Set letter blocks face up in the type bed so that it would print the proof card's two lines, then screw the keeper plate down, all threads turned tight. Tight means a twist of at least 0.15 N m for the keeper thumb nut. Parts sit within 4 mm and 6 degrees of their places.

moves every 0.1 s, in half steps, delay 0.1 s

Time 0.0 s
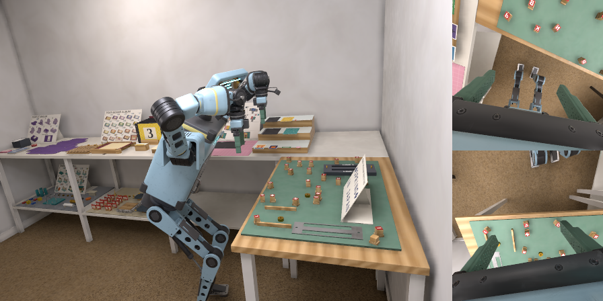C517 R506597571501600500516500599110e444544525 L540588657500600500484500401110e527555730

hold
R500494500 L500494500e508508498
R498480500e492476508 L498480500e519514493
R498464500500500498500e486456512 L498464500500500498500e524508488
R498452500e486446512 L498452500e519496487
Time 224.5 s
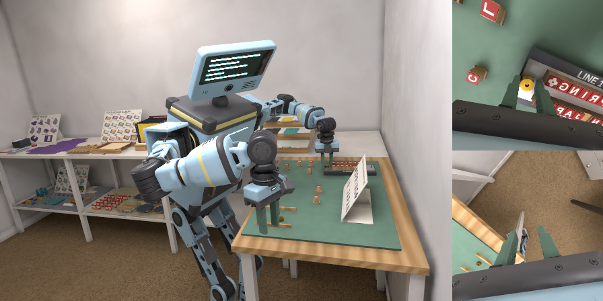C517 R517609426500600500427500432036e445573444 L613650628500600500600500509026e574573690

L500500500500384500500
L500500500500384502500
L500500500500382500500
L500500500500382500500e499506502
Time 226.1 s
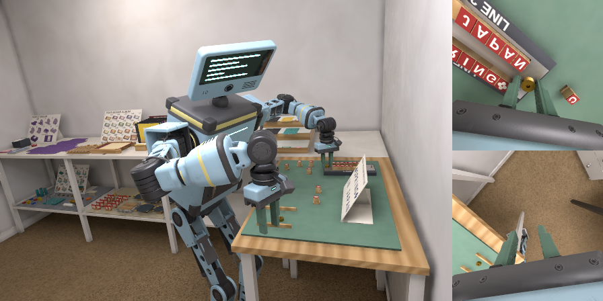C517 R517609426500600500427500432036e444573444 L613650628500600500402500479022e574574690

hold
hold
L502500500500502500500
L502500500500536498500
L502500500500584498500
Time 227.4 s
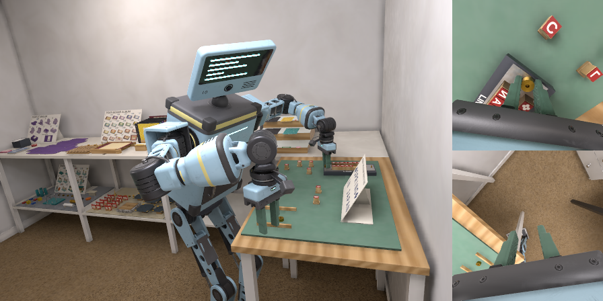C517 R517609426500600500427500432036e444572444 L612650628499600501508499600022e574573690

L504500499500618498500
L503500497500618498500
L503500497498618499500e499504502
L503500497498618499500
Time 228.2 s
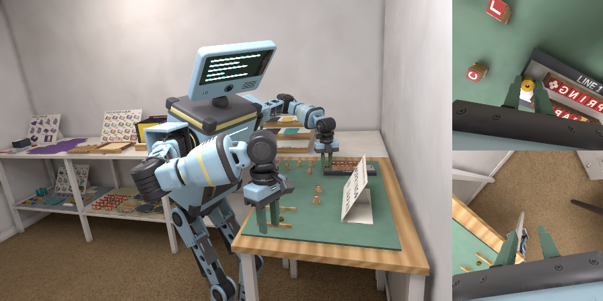C517 R517609426500600500427500432036e445573444 L613650628500600501597500474022e574573690

L501500498498612499500
L501500498498612499500
L501500498500612498500e500506502
L501502498500612498500
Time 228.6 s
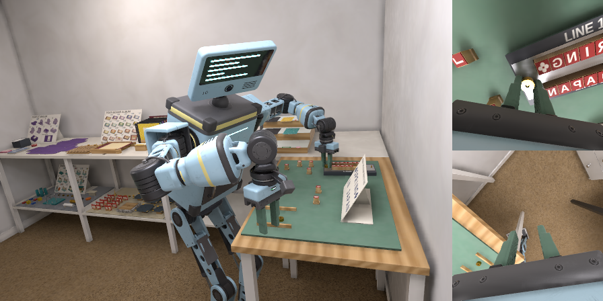C517 R517609426500600500427500432036e444573444 L613650628500600500544500410022e574573690

L501500498500612498500
L500502498500612498500
L500502498500614498500
L500502498500616500500
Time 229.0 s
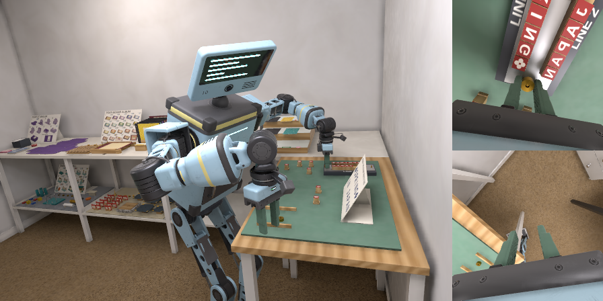C517 R517609426500600500427500432036e444573444 L613650628500600500461500408022e574573690

L500502498500602500500
L500502500500558500500
hold
L500500500500502500500
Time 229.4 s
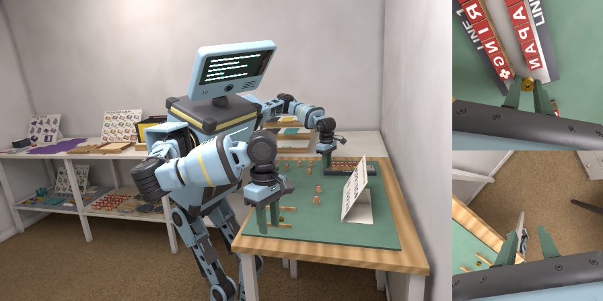C517 R517609426500600500427500432036e444573444 L613650628500600500423500436022e574573690

hold
L500500500500500500510
L500500500500500500505
hold
hold
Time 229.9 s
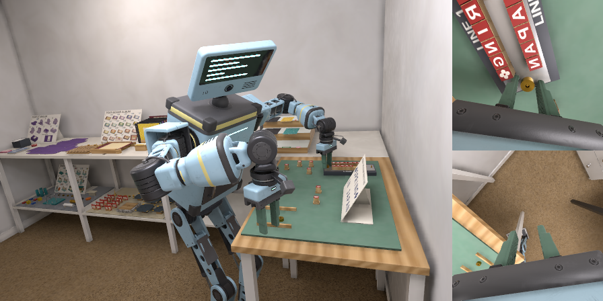C517 R517609426500600500427500432036e445573444 L613650628500600500423500436027e574573690

L500500500500486500500
L500500500500440500500
L500500500498400500500
L502500500498388500500
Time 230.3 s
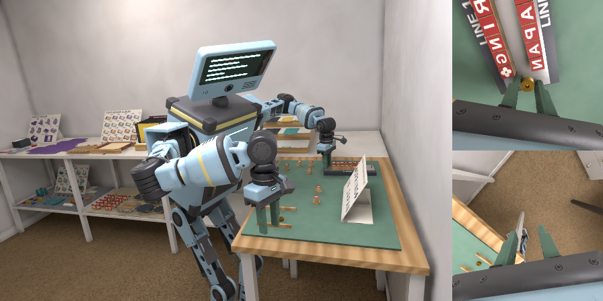C517 R517609426500600500427500432036e445573444 L613650628500600500446500416027e574573690

L500500500500388502500e500506502
L500500500500390502500
L502498500500388500500
L500500500500388500500
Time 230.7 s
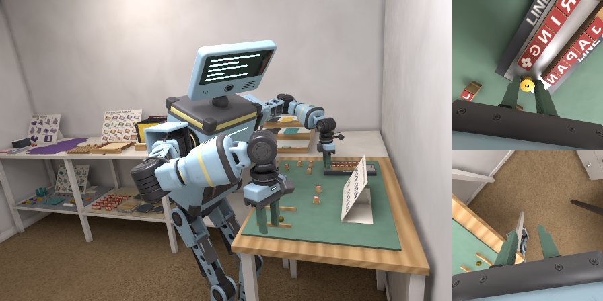C517 R517609426500600500427500432036e445573444 L613650628500600500528500404027e574573690

L498500500500388500500
L500500500500388502500
L500500500499388502500
L500500500498388500500
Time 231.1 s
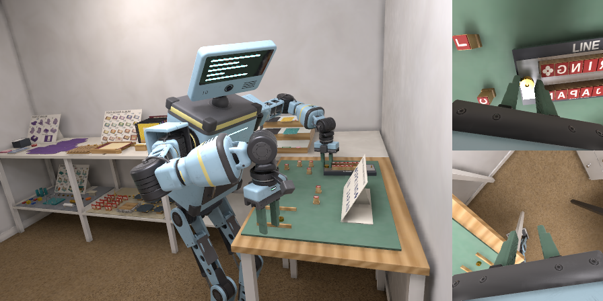C517 R517609426500600500427500432036e444573444 L613650628500600500590500457027e574573690

L500500500500388500500e499506502
L500500500500388500500
L500500500500384502500
L500500500500382502500
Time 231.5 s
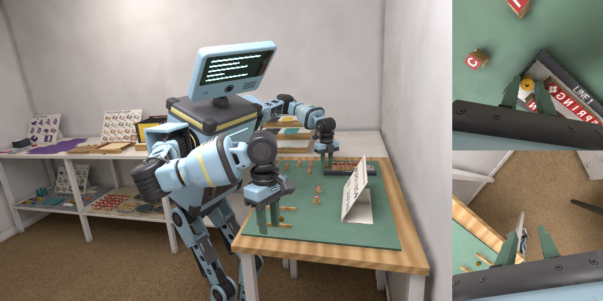C517 R517609426500600500427500432036e445573444 L613650628500600500592500540027e573574690

L500500498500382500500
L500500500500384500500
L500500500500384502500
L500500500500382502500
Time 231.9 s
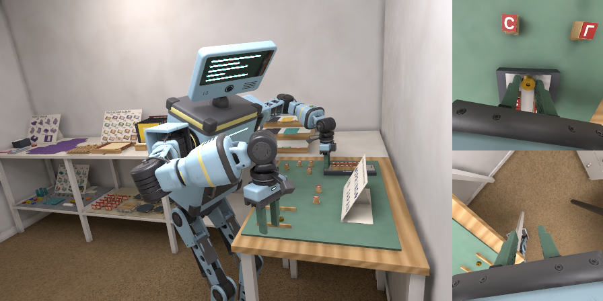C517 R517609426500600500427500432036e445573444 L613650628500600500526500597027e574573690

L500500500500382500500
L500500500500382500500
L500500500500382500500e500506502
L500500500500384502500
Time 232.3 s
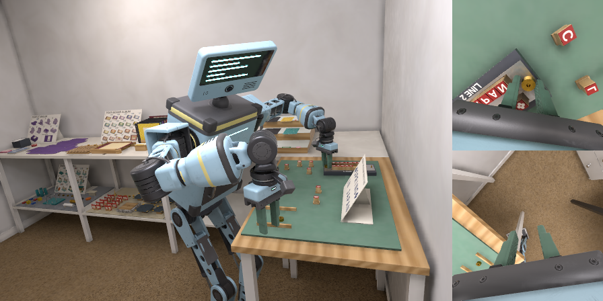C517 R517609426500600500427500432036e445573444 L613650628500600500441500581027e574574690

L500500500499382502500
L498502500500382502500
L500500500500386500500
L500500500500418500500
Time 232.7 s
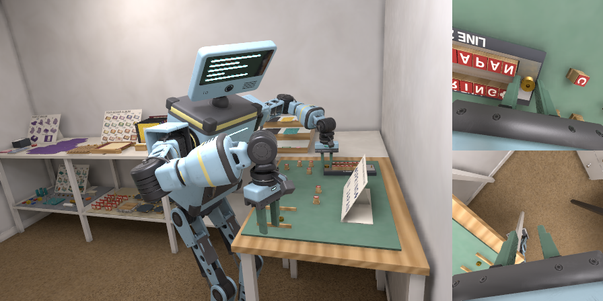C517 R517609426500600500427500432036e445573444 L613650627500600500400500505027e574574690

L500500500500464500473
hold
hold
hold
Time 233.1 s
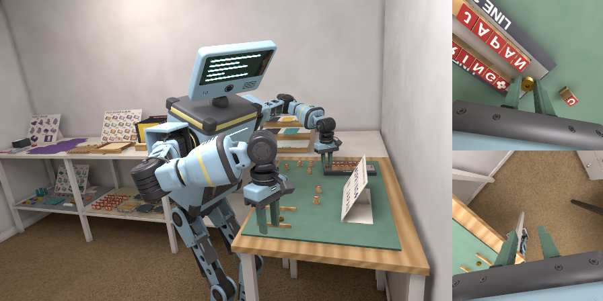C517 R517609426500600500427500432036e445573444 L613650628500600500402500479022e574573690

L502500500500502500500
L502500500500536500500
L502500500500584500500
L502500500500610498500
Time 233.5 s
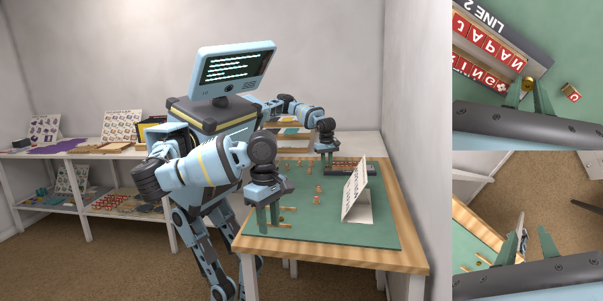C517 R517609426500600500427500432036e445573444 L613650628500600500400500509022e574573690

L502500500500618498500
L502500500500618498500e500504502
L502500500500618498500
L504500499500618498500
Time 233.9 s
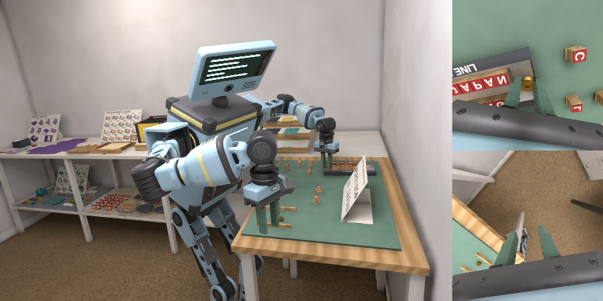C517 R517609426500600500427500432036e444572444 L612650628499600500444499583022e574574690

L504500499500618498500
L504500499499616496500
L504500499499618496500
L504500499500618498500
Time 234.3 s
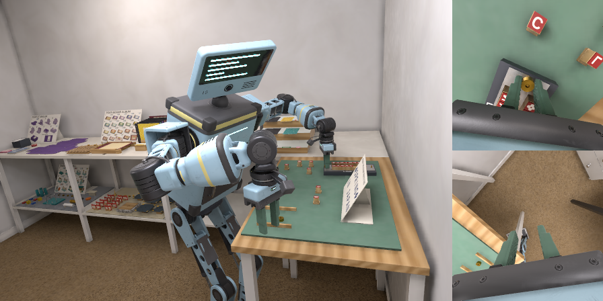C517 R517609426500600500427500432036e444573444 L612650628500600501530499595022e574573690

L503500497500618498500
L503500497498618499500e499504502
L503500497498618499500
L503500497500616498500
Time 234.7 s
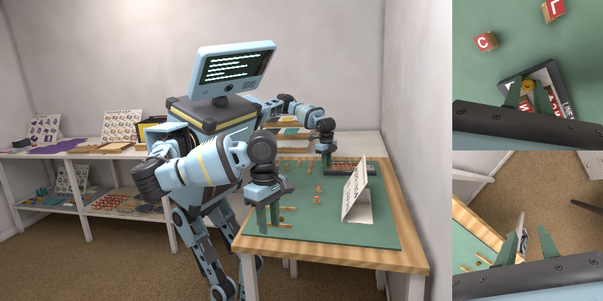C517 R517609426500600500427500432036e445573444 L612650628500600500593500537022e574574690

L503500497500612498500
L501500498498612499500
L501500498498612499500
L501500496500612498500
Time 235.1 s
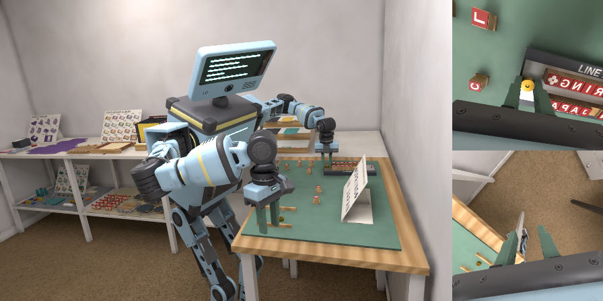C517 R517609426500600500427500432036e445573444 L613650628500600500589500454022e574573690

L501500496500612498500
L501500498500612498500e500504502
L501500498498612499500
L500500498498612500500
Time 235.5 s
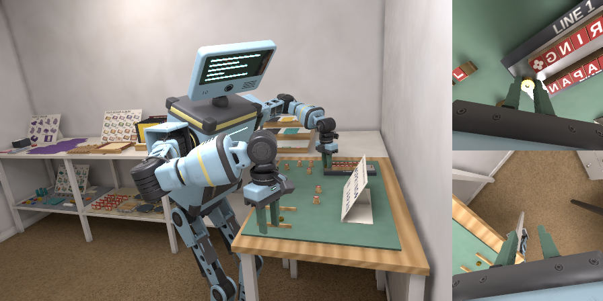C517 R517609426500600500427500432036e444572444 L613651628500600500524500403022e574573690

L500500498500612500500
L500500498500612498500
L500500498500614498500
L500500498500602500500
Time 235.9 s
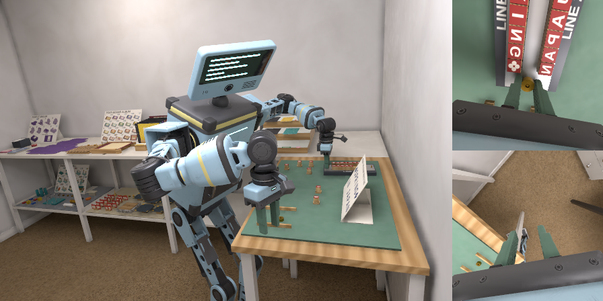C517 R517609426500600500427500432036e444572444 L613651628500600500443500418021e574573690

L500500500500560500500
hold
hold
L500500500500500500510
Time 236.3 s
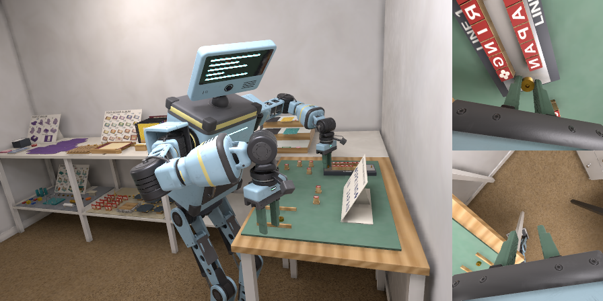C517 R517609426500600500427500432036e444572444 L613651628500600500423500436021e574573690

L500500500500500500505
L500500500500498500500
L500500500500466500500
L500500500500422500500e500506502
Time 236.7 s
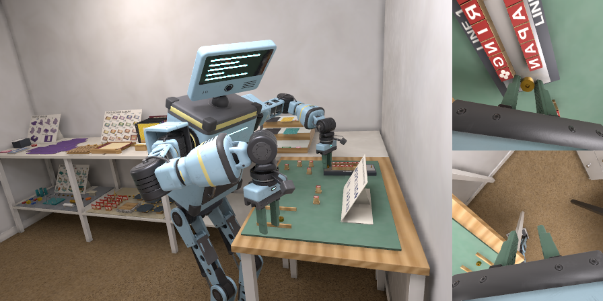C517 R517609426500600500427500432036e444572444 L613651628500600500430500428026e574573690

L500500500500396500500
L500498500500390500500
L500500500500390502500
L500500500499390502500
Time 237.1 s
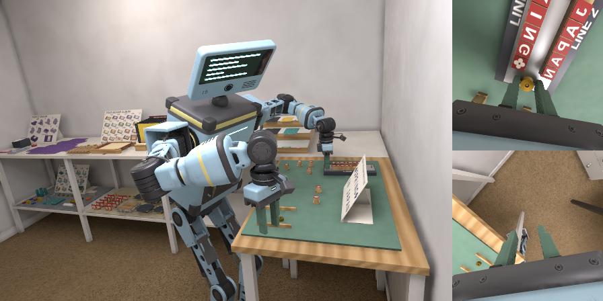C517 R517609426500600500427500432036e444572444 L613650628500600500504500400026e574573690

L500500500498388500500
L500500500500388500500
L500500500500390502500
L500500500500390502500
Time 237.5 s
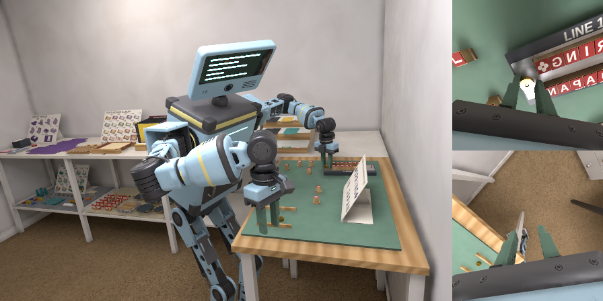C517 R517609426500600500427500432036e444572444 L613650628500600500577500436026e574573690

L500500500500390500500e499504502
L500500500500390500500
L500498500500388500500
L500498500500390500500
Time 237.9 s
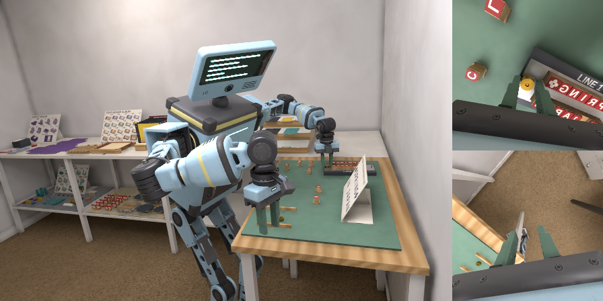C517 R517609426500600500427500432036e445573444 L613650627500600500599500515026e574573690

L500502500498390500500
L500500500498390500500
L500500500500390502500
L500500500500392502500
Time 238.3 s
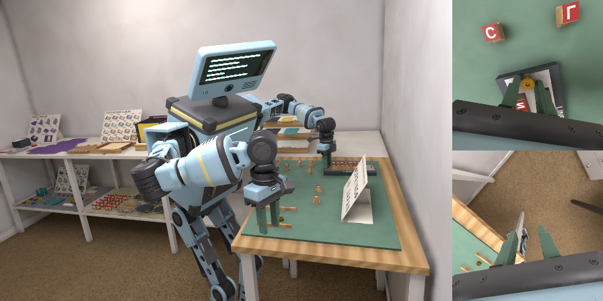C517 R517609426500600500427500432036e445573444 L613650628500600500555500584026e574573690

L500500500500422500500
L500500500500466500474
L500500500
hold
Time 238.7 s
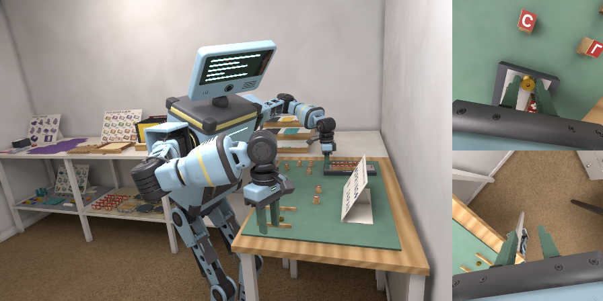C517 R517609426500600500427500432036e445573444 L613650628500600500522500598022e574573690

hold
L500500498500502500500
L500500498500534500500e500506502
L500500498500580500500
L500500500500606498500
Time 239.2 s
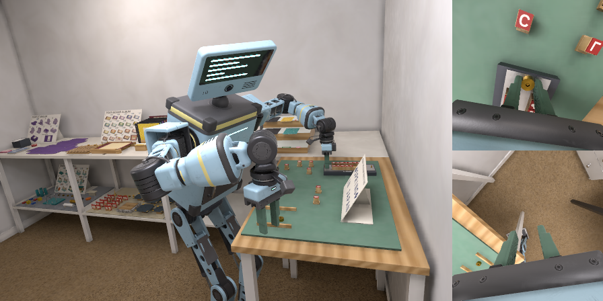C517 R517609426500600500427500432036e445573444 L613650628500600500540500592022e574574690

L500500500500614498500
L500500500500614500500
L500500500500614500500
L502500500500614498500
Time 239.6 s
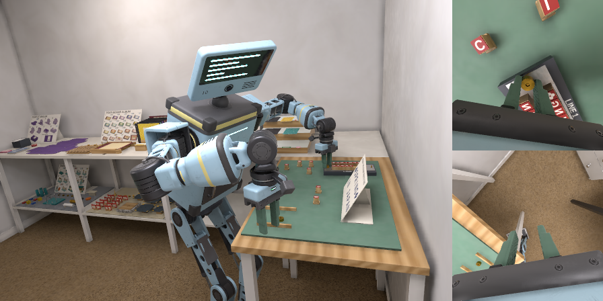C517 R517609426500600500427500432036e444573444 L613650628500600500595500530022e574573690

L502500500500612498500
L502500500500614498500e500506502
L502500500500614498500
L502500500500614498500
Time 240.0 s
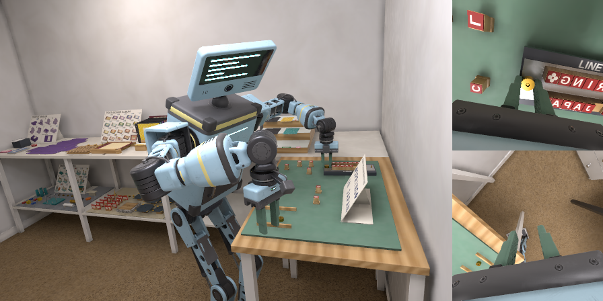C517 R517609426500600500427500432036e444572444 L612650628499600500585501447022e574574690

L502500500500612498500
L504500499499612496500
L504500499497612497500
L504500499498580499500
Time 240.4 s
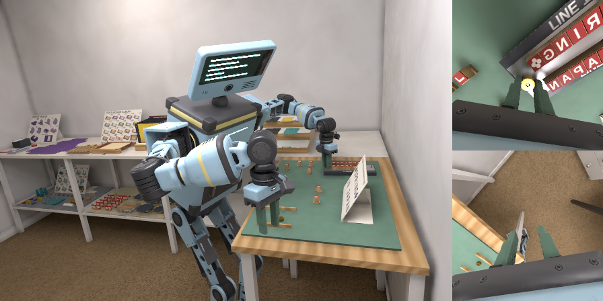C517 R517609426500600500427500432036e444573444 L612650628500600500517500401022e574573690

L504500499500534498500
hold
hold
L504500499500528498500
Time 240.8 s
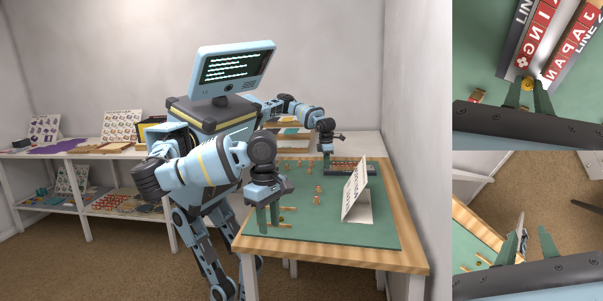C517 R517609426500600500427500432036e444573444 L612650628500600500491500400022e574573690

L504500499500552498500
L503500497500538498500
L503500497500514498500
hold
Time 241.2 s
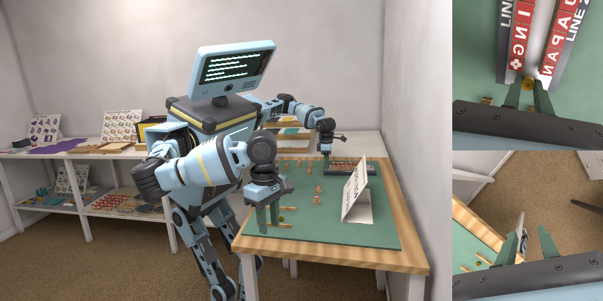C517 R517609426500600500427500432036e444572444 L612650628500600500466500406022e574573690

hold
L503500497500528498500
L503500497500552498500
L503500497500538498500
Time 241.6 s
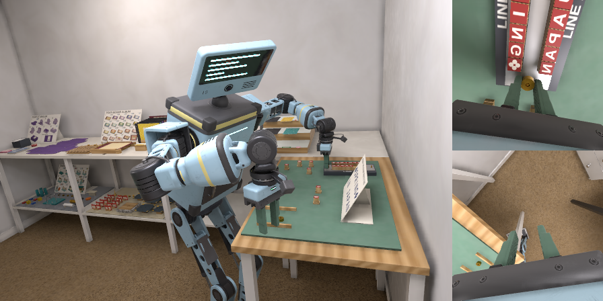C517 R517609426500600500427500432036e444572444 L612651628500600500452500412022e574573690

hold
hold
L503500497500528498500
L503500497500554498500
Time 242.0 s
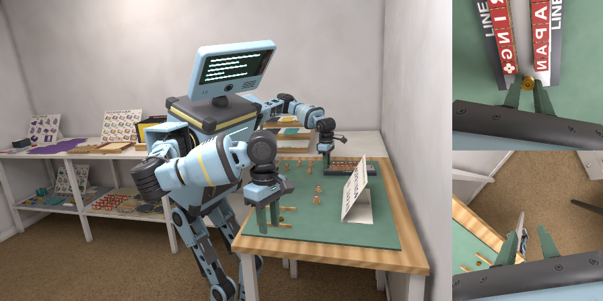C517 R517609426500600500427500432036e444572444 L612651628500600500440500420022e574573690

L503500497500538498500
L503500497500512498500
hold
hold
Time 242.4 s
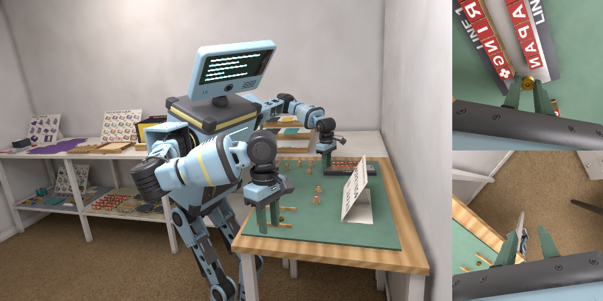C517 R517609426500600500427500432036e444572444 L612651628500600500423500436022e574573690

L503500497498500499510
L503500497498500499505
hold
hold
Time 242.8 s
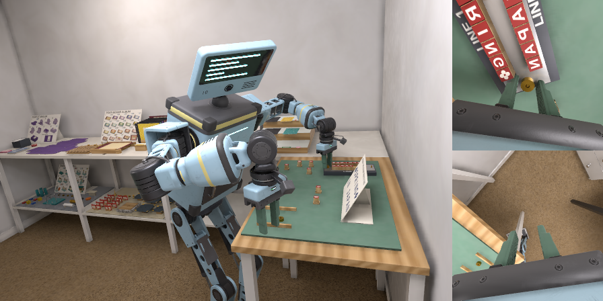C517 R517609426500600500426500432036e444572444 L613650627500600499423500436027e574573690

L498500500500474500500
L498500500500428502500
L500500500500394502500
L500500500500386502500
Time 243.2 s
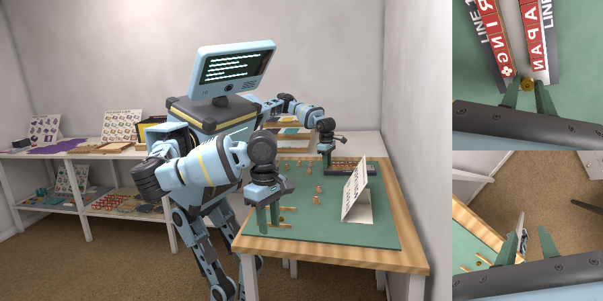C517 R517609426500600500427500432036e444572444 L613650628500600500451500413027e574572690

L500500500500386500500
L500500500500386500500
L500498500500386502500
L500498500500384502500
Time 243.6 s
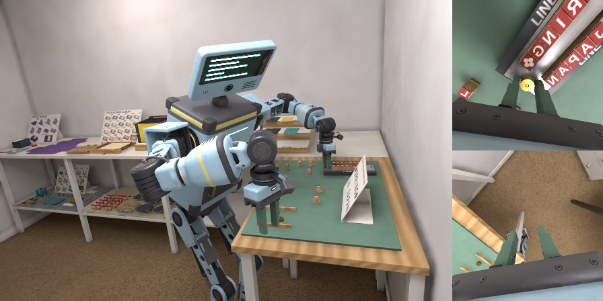C517 R517609426500600500427500432036e444572444 L613650628500600500535500406027e574572690

L500500500500384500500
L500502500500384500500e499504502
L500500500498386500500
L502500500498386500500
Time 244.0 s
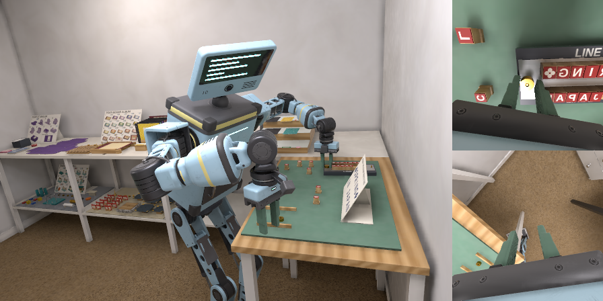C517 R517609426500600500427500432036e445573444 L613651628500600500594500467027e574573690

L500500500500384502500
L500500500500384502500
L500500500500386500500
L500500500500386500500
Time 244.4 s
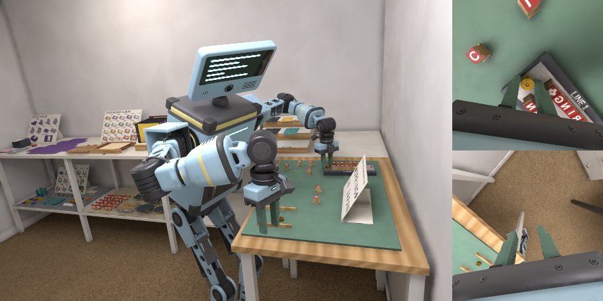C517 R517609426500600500427500432036e445573444 L613650628500600500586500551027e574572690

L500500500500384500500e502508500
L500500500500384502500
L500500498500386500500
L498502500500386502500
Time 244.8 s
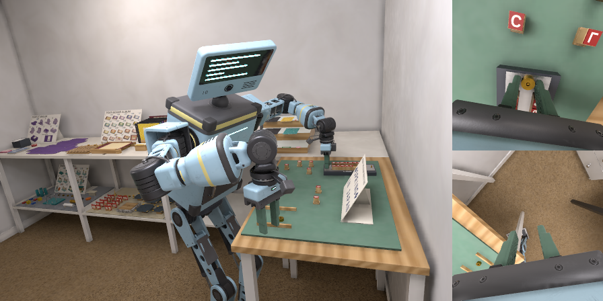C517 R517609426500600500427500432036e444572444 L613650628500600500516500599027e574573690

L500498500500384502500
L500498500500384500500
L500500500500386500500
L500500502500386500500
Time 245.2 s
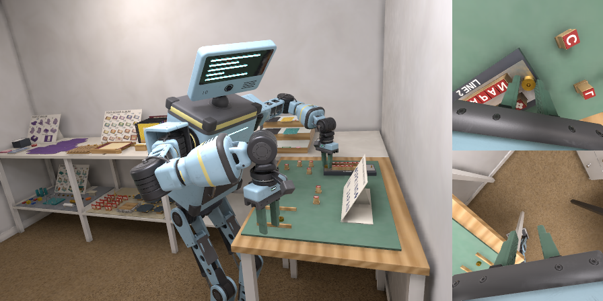C517 R517609426500600500427500432036e444573444 L613650627500600500435500576027e574573690

L500500500500386502500
L500500500499384502500
L500500500498410500500
L500500500500458500500
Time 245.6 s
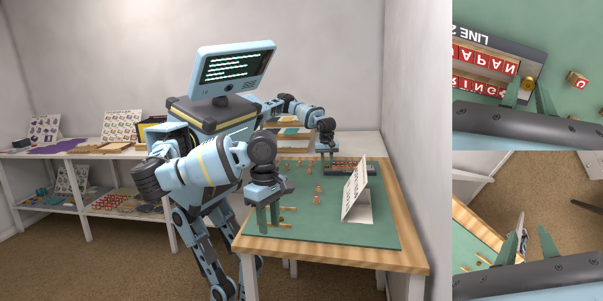C517 R517609426500600500427500432036e444572444 L613650628500600500400500501027e574572690

L500500500500490500473
hold
hold
hold
